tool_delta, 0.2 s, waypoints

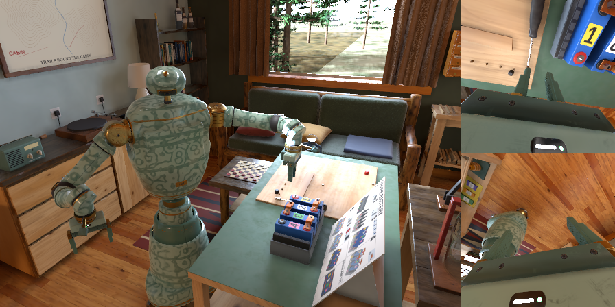R -518 754 889, -5 100 8, -87 0 -49, 110. L 247 636 1157, 0 100 -1, -44 -1 -90, 30. Base. Camera 802, -1 41 91, 100 2 0

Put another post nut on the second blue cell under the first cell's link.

R500500501500499500500 L467386521501499428500 B500500501
